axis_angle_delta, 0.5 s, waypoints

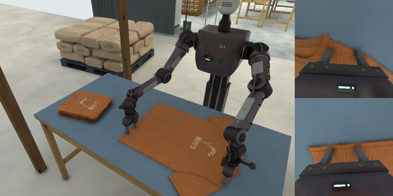R 617 -320 15, 1 -1 -100, -100 0 -1, 70. L 618 313 14, 0 0 -100, 100 0 0, 70. Base. Camera 1375 351 962, -67 -48 -57, -57 82 -1

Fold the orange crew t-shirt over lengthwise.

right position: 0.0 0.0 -0.7; rotation: 0.04 0.88 0.47 0.1
left position: 0.0 0.0 -0.8; rotation: 0.54 0.19 -0.82 0.1
base: 0.0 0.0 0.0
